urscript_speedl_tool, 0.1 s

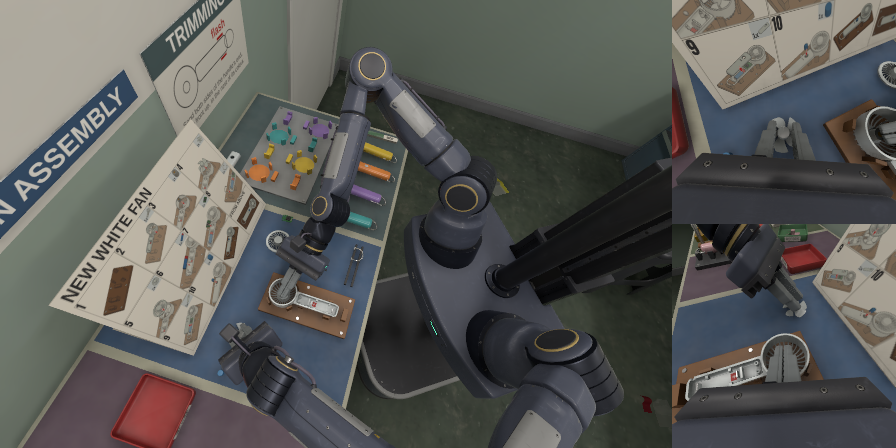R -36 724 214, -42 63 -65, -85 -3 53, 1. L -129 746 119, -44 77 47, 73 0 68, 22. Base. Camera 773, 11 87 48, 99 -12 0

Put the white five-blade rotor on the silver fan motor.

speedl(in_tool([-0.023, 0.001, 0.012, 0.01, -0.05, 0.00]), a=5) # right
rq_move(255) # right
speedl(in_tool([0.001, 0.004, 0.004, 0.00, 0.00, 0.00]), a=5) # left
rq_move(255) # left
set_base([0.000, 0.000, 0.00])
